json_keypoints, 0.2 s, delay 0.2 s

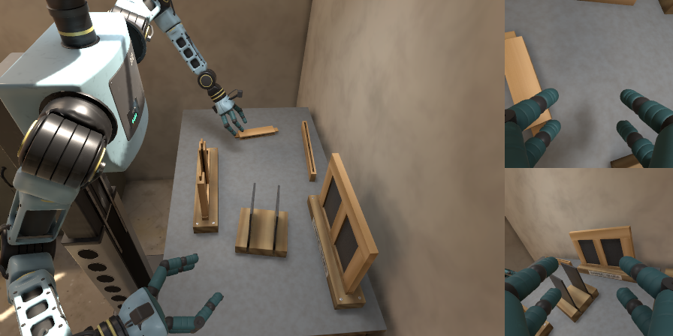R 268 -370 357, 80 58 -15, 52 -80 -30, 59, tips 19 -38 131, 19 38 131, -19 38 131, -19 -38 131. L 371 382 111, 53 -30 -80, -23 -95 21, 60, tips 18 38 130, 19 -38 131, -19 -38 131, -19 38 131. Base. Camera 324 -608 880, 8 70 -71, 100 -8 3
{"right": {"points": [171.7, -439.9, 374.8, 247.0, -338.6, 369.0, 288.4, -401.6, 345.2], "thumb": [18.6, -37.5, 130.9], "index": [18.6, 37.8, 131.2], "middle": [-18.6, 37.8, 131.2], "ring": [-18.6, -37.8, 131.2]}, "left": {"points": [307.5, 417.9, 206.6, 361.5, 344.2, 119.2, 379.5, 420.2, 102.7], "thumb": [18.5, 38.3, 130.5], "index": [18.6, -37.7, 130.9], "middle": [-18.6, -38.2, 131.0], "ring": [-18.6, 37.9, 130.7]}, "base": [0.0, 0.0, 0.000]}

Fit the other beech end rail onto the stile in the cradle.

{"right": {"points": [171.4, -440.0, 374.7, 246.6, -338.5, 369.1, 288.3, -401.8, 345.1], "thumb": [18.6, -37.7, 130.9], "index": [18.6, 38.2, 131.2], "middle": [-18.6, 38.2, 131.2], "ring": [-18.6, -38.2, 131.2]}, "left": {"points": [380.2, 445.7, 208.4, 413.5, 385.9, 101.9, 416.9, 465.5, 88.9], "thumb": [18.5, 38.5, 130.5], "index": [18.6, -38.6, 130.9], "middle": [-18.6, -38.3, 131.0]}, "base": [0.1, -0.1, 0.000]}
